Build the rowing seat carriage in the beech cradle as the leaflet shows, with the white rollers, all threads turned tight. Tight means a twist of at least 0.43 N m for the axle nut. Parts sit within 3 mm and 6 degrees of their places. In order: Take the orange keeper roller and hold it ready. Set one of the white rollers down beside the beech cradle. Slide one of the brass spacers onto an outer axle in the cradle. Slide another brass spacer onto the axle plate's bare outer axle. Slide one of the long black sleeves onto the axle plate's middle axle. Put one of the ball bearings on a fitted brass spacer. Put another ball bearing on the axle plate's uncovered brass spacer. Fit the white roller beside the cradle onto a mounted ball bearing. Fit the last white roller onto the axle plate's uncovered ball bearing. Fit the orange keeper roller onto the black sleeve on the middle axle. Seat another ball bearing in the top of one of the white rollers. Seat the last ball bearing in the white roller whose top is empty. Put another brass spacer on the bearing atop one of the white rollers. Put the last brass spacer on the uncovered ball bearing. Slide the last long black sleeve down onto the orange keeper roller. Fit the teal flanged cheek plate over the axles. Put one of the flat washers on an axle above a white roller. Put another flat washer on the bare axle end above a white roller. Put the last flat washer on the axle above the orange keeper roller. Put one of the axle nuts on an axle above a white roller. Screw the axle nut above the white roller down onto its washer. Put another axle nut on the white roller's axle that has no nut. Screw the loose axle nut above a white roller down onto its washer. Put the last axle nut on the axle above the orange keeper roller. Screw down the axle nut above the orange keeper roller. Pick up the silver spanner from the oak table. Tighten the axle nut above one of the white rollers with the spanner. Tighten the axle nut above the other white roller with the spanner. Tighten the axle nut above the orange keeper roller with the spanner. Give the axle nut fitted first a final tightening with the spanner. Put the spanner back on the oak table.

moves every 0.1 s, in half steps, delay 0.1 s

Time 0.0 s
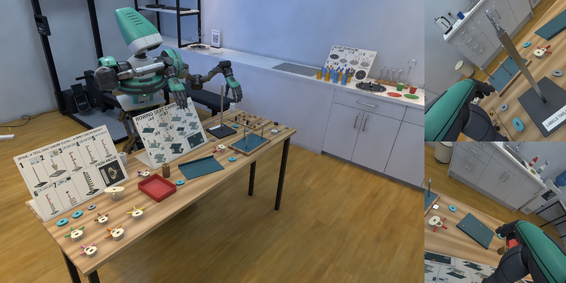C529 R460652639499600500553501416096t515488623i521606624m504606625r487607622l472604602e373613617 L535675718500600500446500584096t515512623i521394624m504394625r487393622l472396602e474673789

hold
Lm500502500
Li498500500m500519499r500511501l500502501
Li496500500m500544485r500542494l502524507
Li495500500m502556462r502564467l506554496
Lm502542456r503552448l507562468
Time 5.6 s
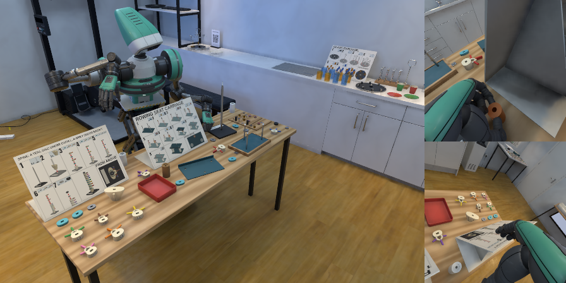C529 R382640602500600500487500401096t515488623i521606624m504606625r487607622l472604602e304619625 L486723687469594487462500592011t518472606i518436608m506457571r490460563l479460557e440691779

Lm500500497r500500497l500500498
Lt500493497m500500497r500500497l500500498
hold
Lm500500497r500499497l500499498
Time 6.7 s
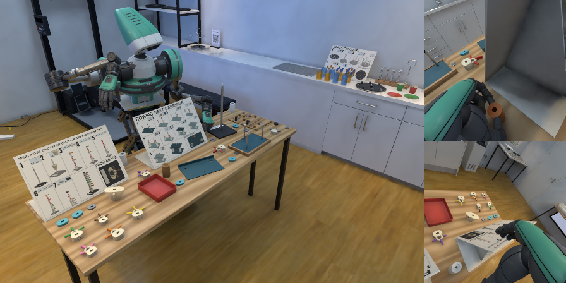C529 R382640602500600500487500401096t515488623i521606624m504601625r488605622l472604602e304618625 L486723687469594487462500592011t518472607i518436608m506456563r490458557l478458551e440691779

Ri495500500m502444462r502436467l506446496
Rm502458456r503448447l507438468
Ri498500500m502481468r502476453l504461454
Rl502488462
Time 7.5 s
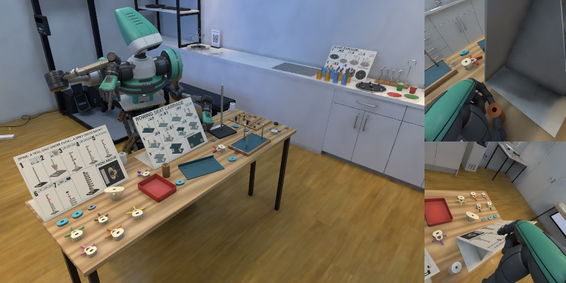C529 R382640602500600500487500401072t515488623i516605624m506544575r490540567l479539561e304619625 L486722688468594487462500593012t518472607i517436608m506455563r489458556l478458551e440691780

L503462526500512500500
L506468548500524500500
L511476576500536500500
L514482600500548502500e526468543
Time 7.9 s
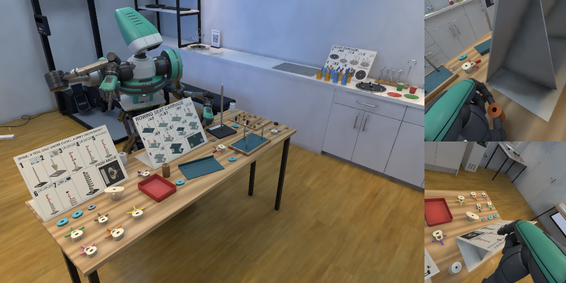C529 R382640601500600500487500401072t515488623i516605624m506544574r490540566l478539560e304618625 L487716694468594491473500596012t518472607i517436608m506455563r489458556l478458551e443688783

L516484613500552502500e525466541
L520484617500552502500
L530482611500540502500
L542482603500524502500
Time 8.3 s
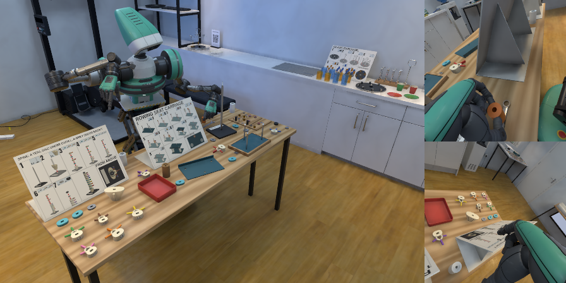C529 R382640602500600500487500401072t515488623i516605624m506544574r490540566l478539560e304619625 L491712720466594503510501599012t518472607i517436608m506455563r489458556l478458551e449680793

L543484587500516500500
L532488567502516500500e525476519
Re498494502 L519492541502514502500e523476517
L509496518t499493497i502510496r500499500l500500499e514486509
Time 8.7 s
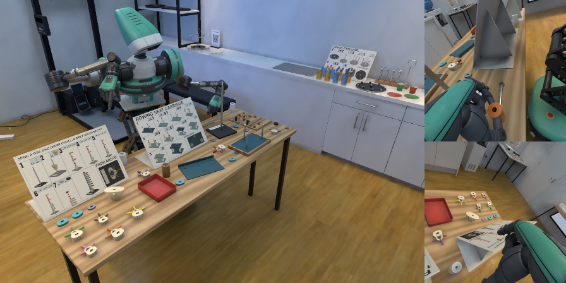C529 R382640602500600500487500401072t515488623i516605624m506544574r490540566l478539560e304618625 L498709734467594507521501598012t518472607i517436608m506455563r489458556l478458551e452675797

hold
hold
hold
L500500500 B499498501
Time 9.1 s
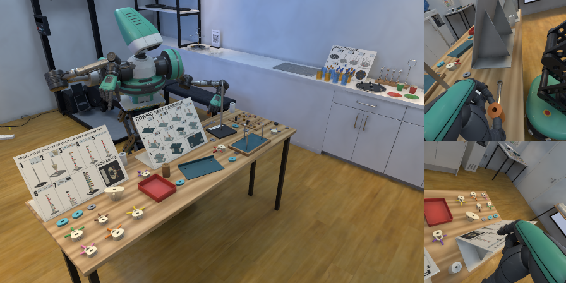C529 R382640602500600500487500401072t515488623i516605624m506544574r490540566l478539560e304618625 L498709735466594507522500598012t517472607i518436609m506455563r490457556l478458551e453675797

B498493503
B496486505
R494500498 B493479507
B490472510
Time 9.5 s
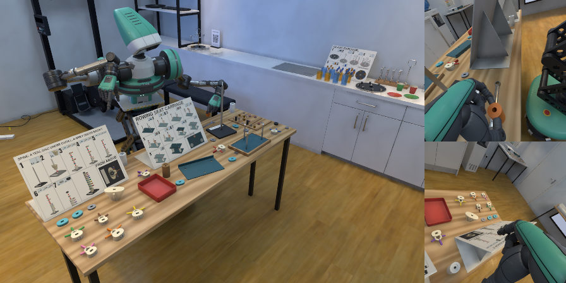C529 R379640600500600500488500401072t515488623i516605624m506544574r490540566l478539560e300618623 L494710735466594507520500598012t517472607i518436609m506455563r490457556l478458551e447675797

L496498500500500498500 B489465513
B488460515
B486456516
B484452518
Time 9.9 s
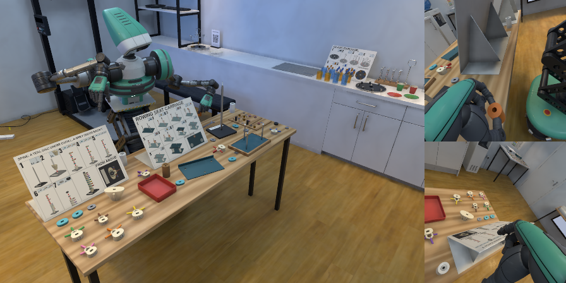C529 R369640596500600500492500400072t515488623i516605624m506544574r490540566l478539560e291618617 L479710735466594506517500599012t517472607i518436609m506455563r490457556l478458551e433675796

B484448519
B483446519
B483446519
B483447520
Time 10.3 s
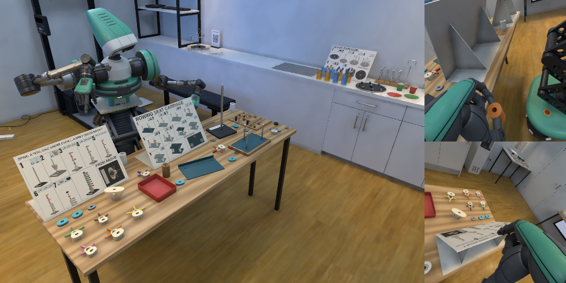C529 R352640589500600500498500400072t515488623i516605624m506544574r490540566l478539560e272618604 L454709734466594504511500599012t517472607i518436609m506455563r490457556l478458551e402675791

B484448520
B484450518
B485454517
L500498500 B487458515
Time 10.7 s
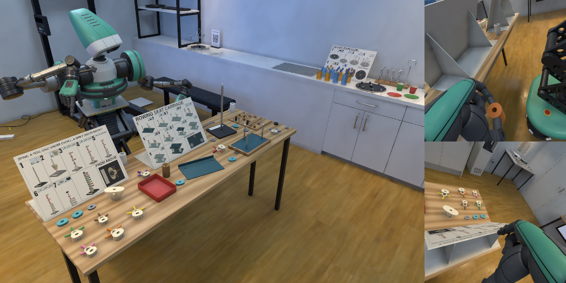C529 R339640581500600500503500400072t515488623i516605624m506544574r490540566l478539560e258618592 L433709732466594502506500600012t517472607i518436609m506455563r490457556l478458551e378675786

B489463514
B490469511
B492476509
B494483506
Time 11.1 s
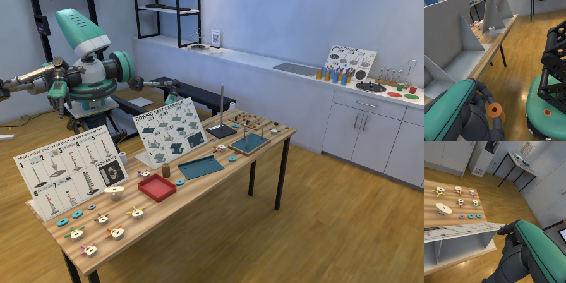C529 R330640576500600500506500400072t515488623i516605624m506544574r490540566l478539560e249618585 L419709730466594501502500600012t517472607i518436609m506455563r490457556l478458551e362675782

B497490504
hold
hold
hold
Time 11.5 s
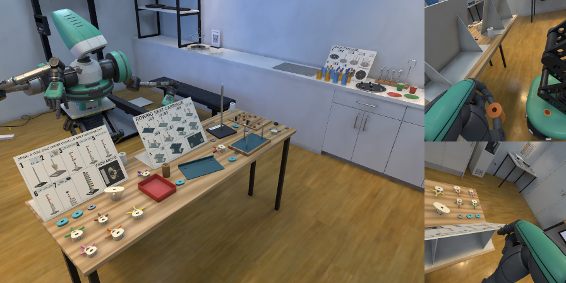C529 R329640575500600500507500400072t515488623i516605624m506544574r490540566l478539560e248618583 L417709729466594500502500600012t517472607i518436609m506455563r490457556l478458551e359675782

hold
hold
hold
hold
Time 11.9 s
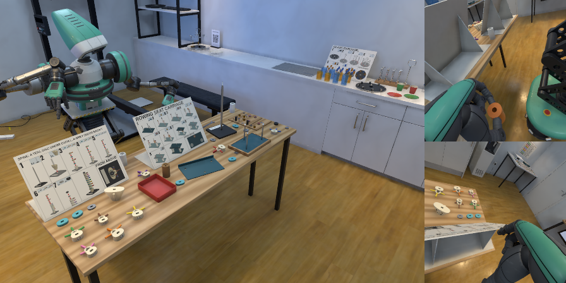C529 R329640575500600500507500400072t515488623i516605624m506544574r490540566l478539560e248618583 L417709729466594500502500600012t517472607i518436609m506455563r490457556l478458551e359675782

hold
R515514521500502498500t500505501i500496501
R530532543500504496500t500510501i500490501
R548552566500508494500t500512501i500489501e559496478
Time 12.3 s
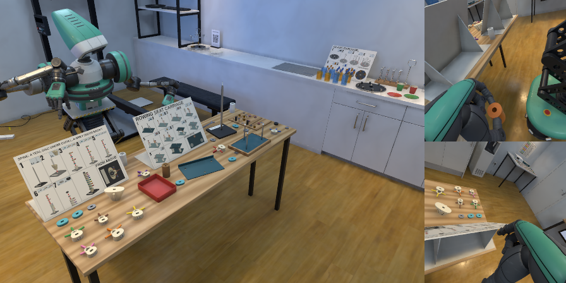C529 R332643579502600500506500400065t515493624i516601625m506544574r490540566l478539560e251618582 L417709730466594500502500600012t517472607i518436609m506455563r490457556l478458551e359675782

R561562582502510494500t500511500i499487497e579474477
R567568592502510494500t500511494i500487489e595454483 Le500500500
R567568594500510492500t500512487i500490489e608436494
R565570596500510492500t500507490e620432504
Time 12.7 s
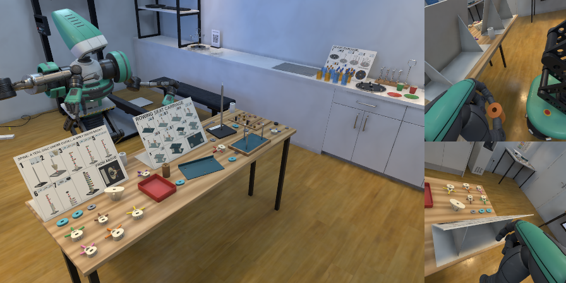C529 R343654595505600499499499400043t515506622i515584619m506544574r490540566l478539560e264613578 L417709729466594500502500600012t517472607i518436609m506455563r490457556l478458551e359674782

R563570596502510492500i500498494e633426523
R559574596502506490500t500502496i500500499e631446529
R551578596502500488500t500506496i500496500m500500499l501500499e629488531
R543582597501492486500t500502496i500499499m501500500l501500500e619518528
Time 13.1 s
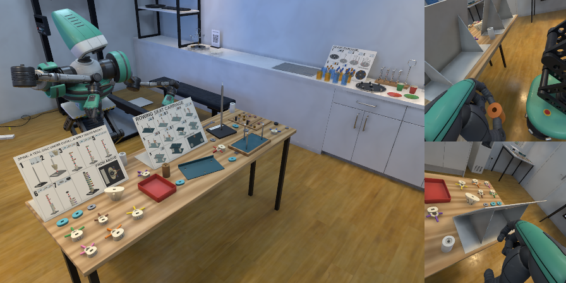C529 R357672617512599498494499400034t516513611i515581613m506544574r490540566l478539560e298600584 L417709730466594500502500600012t517472607i518436609m506455563r490457556l478458551e360675782

R539586589503482484500t500502500i500496498m500500499l501500499
R544592548503464482500t500504501i501494498m500500497r500501498l500500498
R552594500505446482500t500499499i500501499m500500501r500501500l500500501e491552478
R556582444505436484500t500498499r500500501l500500501
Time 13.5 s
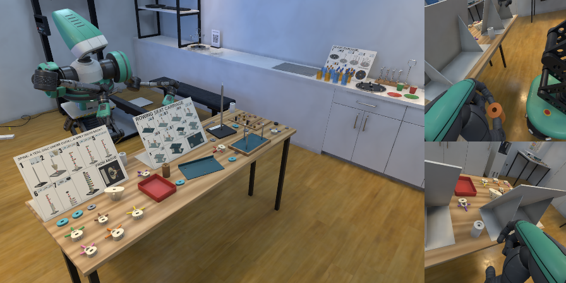C529 R367691628523597504517500401028t515517611i516576611m506544572r490540565l479539558e310608586 L417709730466594500502500600012t517472607i518436609m506455563r490457556l478458551e360675782

R555564404505432486500
R554550386504432488500
R548546390504436488500e389550468
R535546417502452490500e419566477
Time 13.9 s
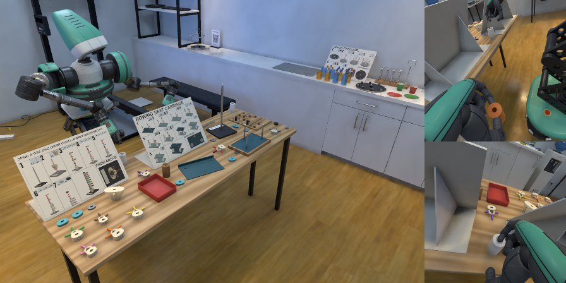C529 R378703609524595521560502420033t515514610i516580610m507543575r490540566l479539560e290615578 L417709729466594500502500600012t517472607i518436609m506455563r490457556l478458551e359675782

R518544443500470492500e452560488
R507530474e480538495
R503508486
hold
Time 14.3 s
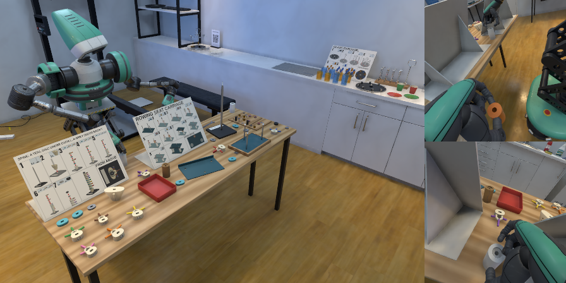C529 R381710602524594524570501428033t515514610i516580610m507544575r490540566l479539560e285623576 L417709729466594500502500600012t517472607i518436609m506455563r490457556l478458551e359675782

hold
hold
Lt501494497
hold
hold
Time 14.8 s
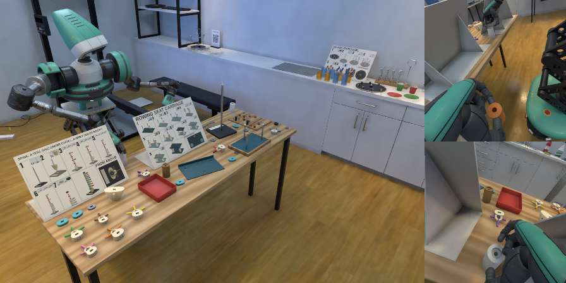C529 R381710602525594524570500428033t515514610i516580610m507544575r490540566l479539560e284623576 L417709729466594500502500600012t517472607i518436609m506455563r490457556l478458551e359675782

hold
R504508490e494516498
R505518484500498500500e492528498
R505524486e498530500
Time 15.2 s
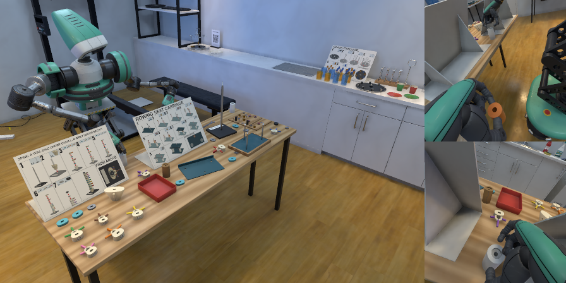C529 R381711601524594524570500428033t515514610i516580610m507544575r490540566l479539560e284626576 L417709730466594500502500600012t518472607i518436609m506455563r490457556l478458551e360675782

R504520492e500518500
R502520498e504512500
R500520500
R500512500
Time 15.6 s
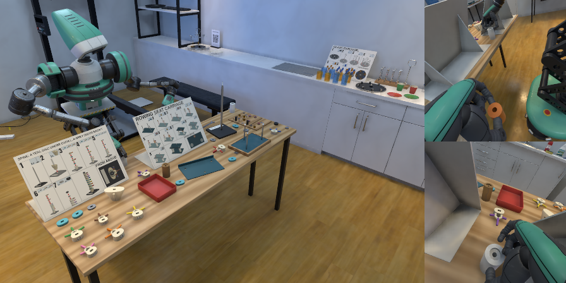C529 R382715599524594524570500429033t515514610i516580610m506544575r490540566l479539560e284629576 L417709730466594500502500600012t518472607i518436609m506455563r490457556l478458551e360675782

hold
hold
Rt501504497i501495497
hold
Rt501504497
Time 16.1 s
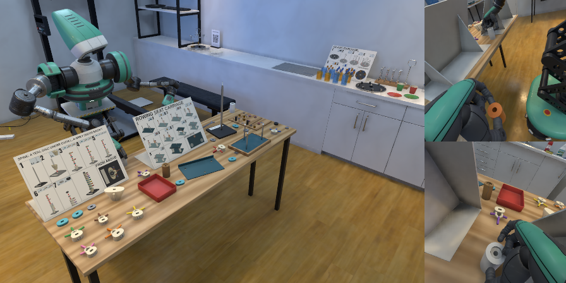C529 R382716599524594524570500429032t516514609i516579610m507543574r490540566l479539560e284629576 L417709730466594500502500600012t518472607i518436609m506455563r490457556l478458551e360675782

Rt500503499i500496500
Rt500505499i500495500
hold
Rt500499500i501495500
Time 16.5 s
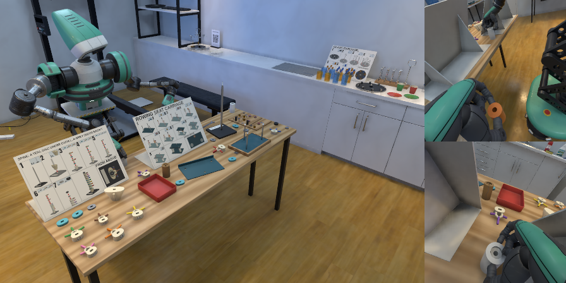C529 R382716599524594524570500429023t516519606i517572608m507543574r490540566l479539560e284629576 L417709730466594500502500600012t518472607i518436609m506455563r490457556l478458551e360675782

Rt500501500i500498500
Rt500504499i501495498m500500498r500501498l500500498
Rt501509498i501493497m500500497r500500497l501500497
Rt501509498i502492497m500500497
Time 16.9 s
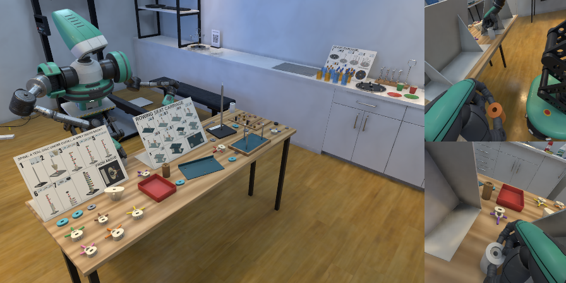C529 R382716599524594524570500429022t516520606i517570608m507544573r490540565l478539559e284629576 L417709730466594500502500600012t518472607i518436609m506455563r490457556l478458551e360675782

Ri501491497m500500497r500500497l501501497
Ri501492498m500500497r500500497
Rt500506498i501493498m500500497l501500498
Rt500507498i501492498m500500497r500500497l500500498
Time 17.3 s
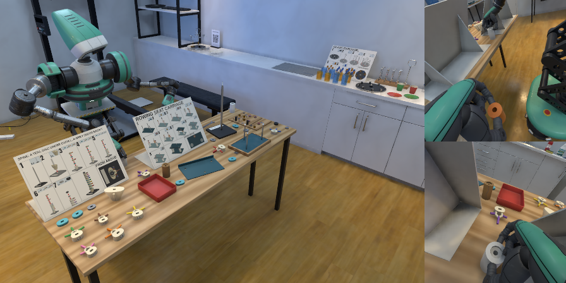C529 R382716599524594524570500429021t517521607i517570607m507544569r490540562l479540556e284629576 L417709730466594500502500600012t518472607i518436609m506455563r490457556l478458551e360675782

Rt500508497i502491497m500500497l500500498
Rt499507498i501492498m500500497r500501497l500500498
Rt499504499i501495499m500500497r500501497l500501498
Rm500501498
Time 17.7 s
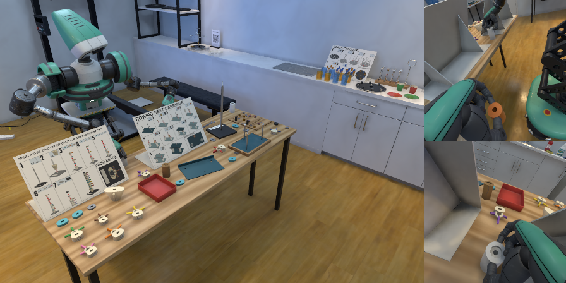C529 R382716599524594524570500429021t517521607i517571608m507544565r490541559l479540553e284629576 L417709730466594500502500600012t518472607i518436609m506455563r490457556l478458551e360675782

Rt500505498i501493498m500501498r500501498
Rt500506498i501492497l500501499
Rt500508498i501491497r500501499e492514500
Rt500505498i501494498r499502499l500501499e476538501
Rt500504498i501495498e466554503
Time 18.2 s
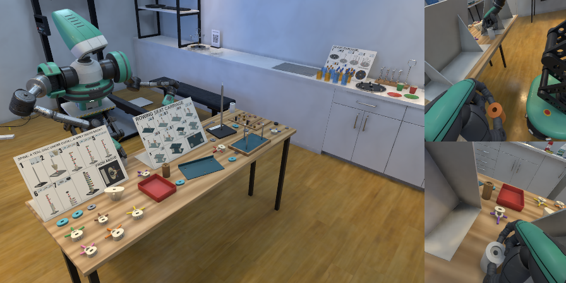C529 R382716599524594524570500429022t517521607i517571608m507545563r490542556l478541551e282632576 L417709730466594500502500600012t518472607i518436609m506455563r490457556l478458551e360675782

Rt499504498e466562507
Rt499505498i501493498e468562511
Rt499503499i500494499e470562513
R498502498t500504498i501493498e473560517
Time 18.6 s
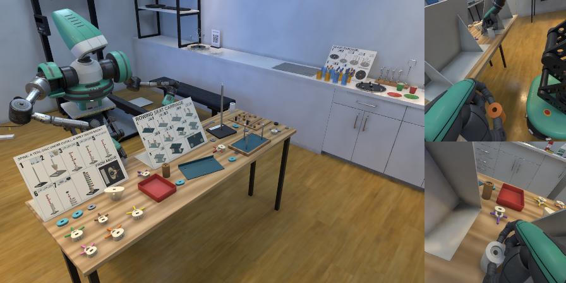C529 R382716599524594524570500429022t517521607i517571608m507545563r490543556l478542551e277642577 L417709730466594500502500600012t518472607i518436609m506455563r490457556l478458551e359675782

R498502498i501494499e477560521
Rt499505498i501493498e477558523
Re481558527
R500502500500502500500t499506498i501491497e483560529
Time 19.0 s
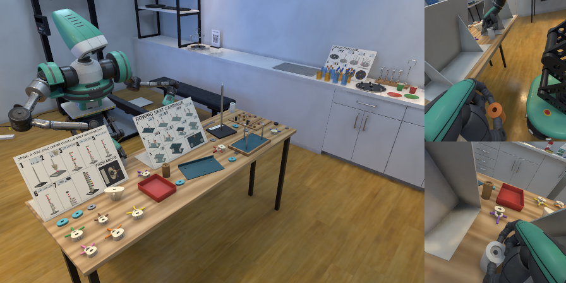C529 R382716599524594524571500429022t517521607i517571608m507545563r490543556l478542551e272654581 L417709730466594500502500600012t518472607i518436609m506455563r490457556l478458551e359675782

Rt499507498e485560533
Rt500508497i502489496e487560536
Rt500509497e487560540
Re490562546
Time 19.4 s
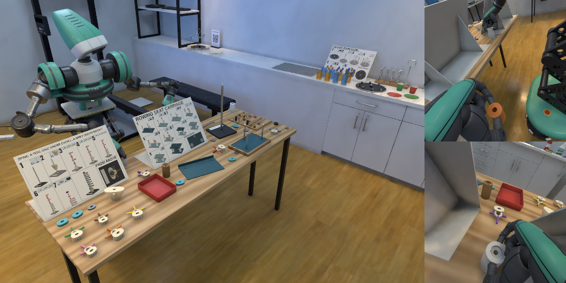C529 R382716599524594524570500429022t517521607i517571608m507545563r490543556l478542551e268668590 L417709730466594500502500600012t518472607i518436609m506455563r490457556l478458551e359675782

Re494562552
R500502500e496558552
R498502500e499538536
hold
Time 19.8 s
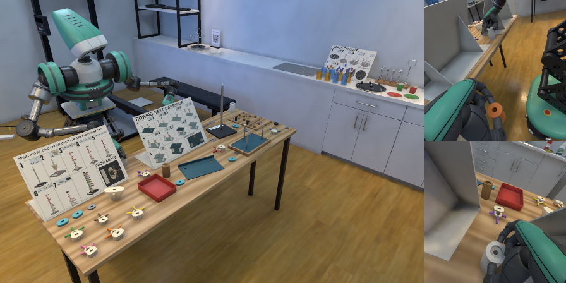C529 R382716599524594524570500429022t517521607i517571608m507545563r490543556l478542551e267679599 L417709730466594500502500600012t518472607i518436609m506455563r490457556l478458551e359675782

hold
R502502502
hold
R500496504
R498480508500498500500
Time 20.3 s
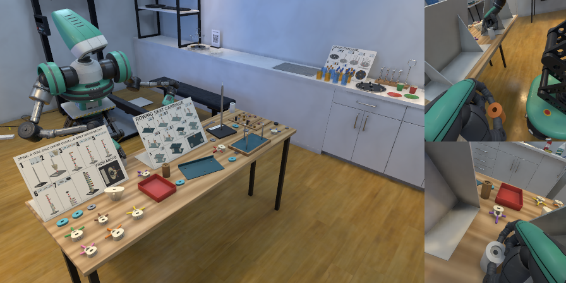C529 R382716599524594524570500429022t517521607i517571608m507545563r490543556l478542551e267680599 L417709730466594500502500600012t518472607i518436609m506455563r490457556l478458551e359675782

R495466520500496500500t499508498i502490497
R485464537500492500500t499505498i501493498
R474472555500488500500t499504498i501494498
R466482567500486500500t499505498i500493498
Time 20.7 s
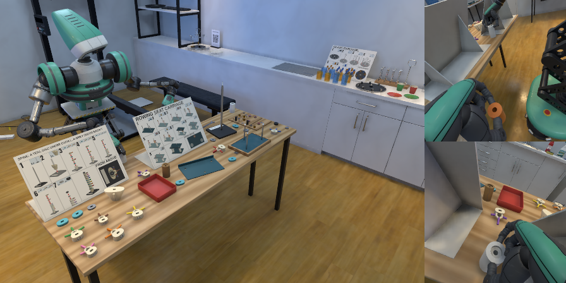C529 R379710604523594525573500431022t517521607i517571608m507545563r490543556l478542551e265678598 L417709729466594500502500600012t518472607i518436609m506455563r490457556l478458551e360675782

R463490571500484500500t500506498i501492497
R463492573500484500500t500507498i501491497
R463490573500482500500t500508497i502490496e474500511
R463490573502482500500t500509497i502489496
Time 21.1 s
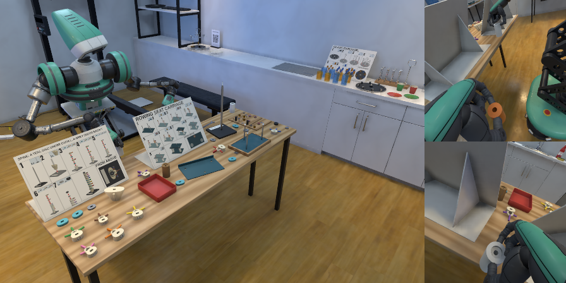C529 R372708619521594527580499439021t516521607i517571608m507545563r490543556l478542551e259677599 L417709730466594500502500600012t518472607i518436609m506455563r490457556l478458551e360675782

R464492567502484500500
R472494555500488500500
R479496539500492500500
R489498520
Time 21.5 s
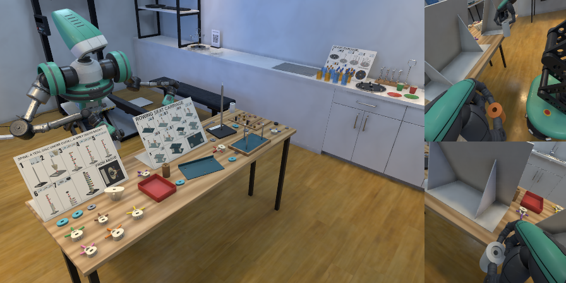C529 R365706632518594529585499448021t516521607i517571608m507545563r490543556l478542551e256677601 L417709730466594500502500600012t518472607i518436609m506455563r490457556l478458551e359674782

hold
R500498500500498502500
hold
hold
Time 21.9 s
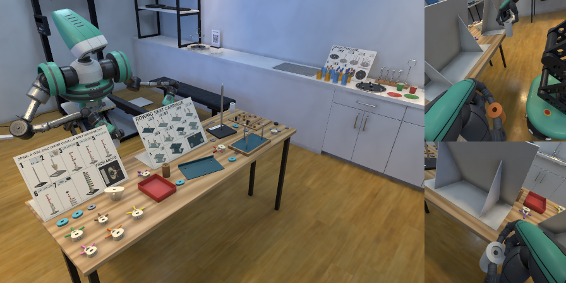C529 R364706633517594529586500449021t516521607i517571608m507545563r490543556l478542551e256677601 L417709730466594500502500600012t518472607i518436609m506455563r490457556l478458551e359674782

B500499500
B500495500
B499489501
B498481502
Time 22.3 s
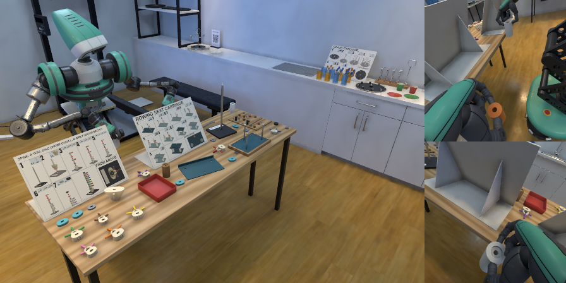C529 R363706633517594529586500449021t516521607i517571608m507545563r490543556l478542551e254677599 L416710729466594500502500600012t518472607i518436609m506455563r490457556l478458551e358675780

B498474502
B497468502
B497462503
R500500500 B497456503
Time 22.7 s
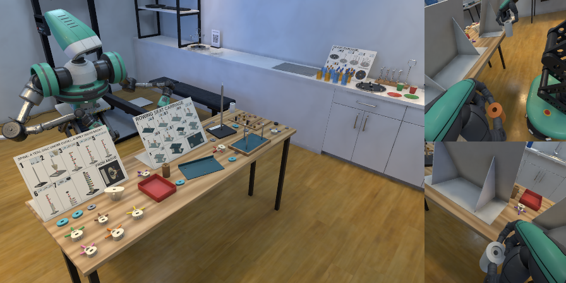C529 R356706627517594529586500450021t516521607i517571608m507545563r490543556l478542551e248677594 L408709723466594500501500600012t518472607i518436609m506455563r490457556l478458551e351675775

B496451504
B495447504
B495443504
B496439504
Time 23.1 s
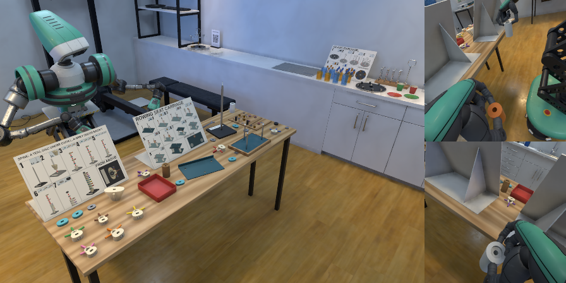C529 R340706613516594529587500451021t516521607i517571608m507545563r490543556l478542551e230677577 L391709710466594500500500600012t518472607i518436609m506455563r490457556l478458551e330675759

B495437505
B495435505
B495435505
B495435505
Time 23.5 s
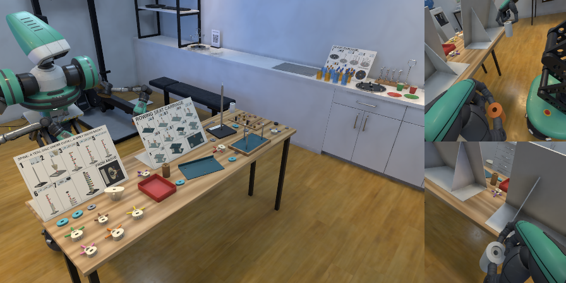C529 R321706597516594530588500452021t516521607i517571608m507545563r490543556l478542551e211677559 L370709695466594499499500600012t518472607i518436609m506455563r490457556l478458551e309675743

B495436505
B495437505
B495440504
B495443504
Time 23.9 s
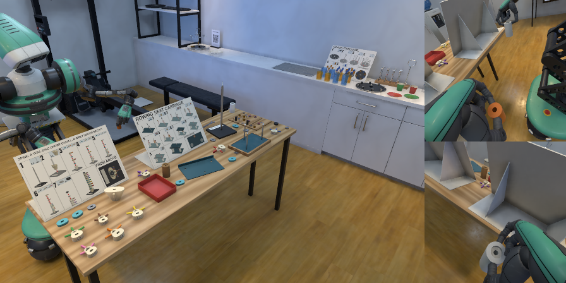C529 R302706580516594530588500453021t516521607i517571608m507545563r490543556l478542551e193677541 L350709679466594499497500600012t518472607i518436609m506455563r490457556l478458551e288675726

B496447504
B497451504
B497457503
B497463503
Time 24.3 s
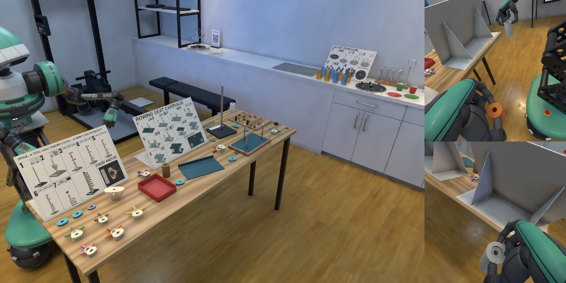C529 R287706567515594530589500454021t516521607i517571608m507545563r490543556l478542551e179677527 L334709665466594499496500600012t518472607i518436609m506455563r490457556l478458551e272675713

B497469502
B498475502
B498482501
B499489501
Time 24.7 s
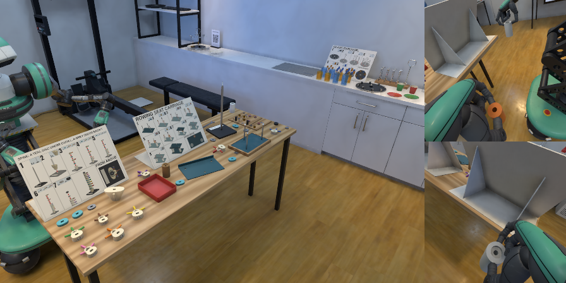C529 R279706559515594530589500455021t516521607i517571608m507545563r490543556l478542551e173677520 L325709659466594498496500600012t518472607i518436609m506455563r490457556l478458551e265674707

Lt499494497i502510494
B500497502
B500495504
B500491507
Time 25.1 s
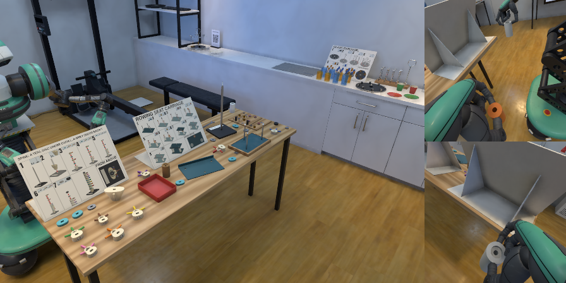C529 R277706558515594530589500455021t516521607i517571608m507545563r490543556l478542551e171677518 L323709657466594498495500600012t517472607i518436608m506455563r490457556l478458551e263674705

B500488509
B500484512
B501480515
B501477518
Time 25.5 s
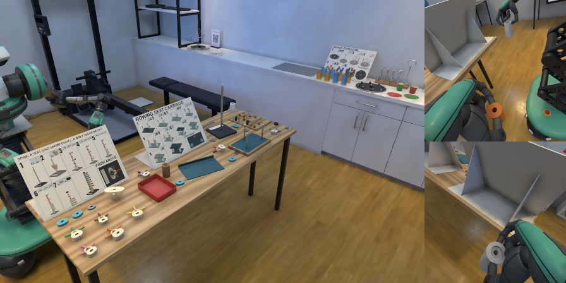C529 R275706556514594531590500457021t516521607i517571608m507545563r490543556l478542551e170677513 L319709656466594497493500600012t517472607i518436608m506455563r490457556l478458551e257675703

B501473520
B500470522
B500467525
B501464527
